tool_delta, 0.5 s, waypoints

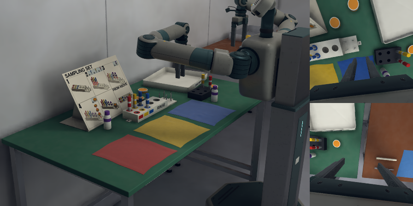R 525 641 2682, 0 100 0, 62 0 79, 128. L 145 740 2315, 0 100 -1, 62 1 79, 36. Base. Camera 899, 0 36 93, 100 -1 0

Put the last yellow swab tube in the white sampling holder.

R500500500500500500500 L481703503499500500500
